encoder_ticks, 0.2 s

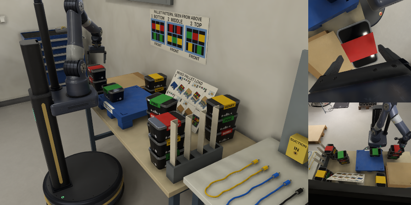R joints -49 21 100 6 64 -41, 278 283 290, -12 0 -99, -99 4 12, 110. Torso joints 524. Base. Camera -224 -1558 841, 43 79 -44, 88 -48 -2
1489,2282,3190,2111,2771,1581,110,524,0,0,2048

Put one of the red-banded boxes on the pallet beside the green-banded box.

1486,2284,3186,2114,2771,1558,110,524,0,0,2048
